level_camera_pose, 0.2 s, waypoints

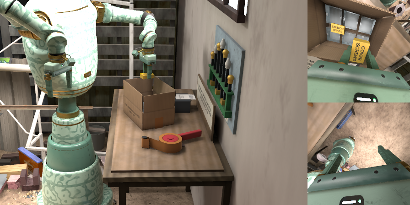R -369 554 1462, 1 100 -1, -44 0 -90, 110. L -21 652 1971, 0 100 0, -44 0 90, 41. Base. Camera 1693, 1 38 92, 100 -2 0
R408638616501600499456500410110 L495663743500600500456500590041 B500500500

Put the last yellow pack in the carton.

L495663743500600500456500590039
